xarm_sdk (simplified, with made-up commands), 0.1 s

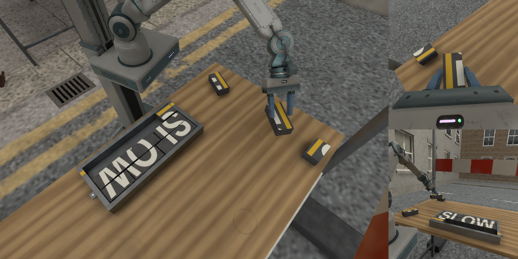R 753 -69 125, 40 -53 -75, -80 -60 0, 53. Base. Camera 715 -597 698, -28 48 -83, 88 47 -2
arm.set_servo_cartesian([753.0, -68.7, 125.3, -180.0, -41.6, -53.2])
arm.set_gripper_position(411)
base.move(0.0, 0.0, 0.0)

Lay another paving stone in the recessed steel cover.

arm.set_servo_cartesian([718.1, -85.3, 128.6, -179.8, -41.6, -43.3])
arm.set_gripper_position(317)
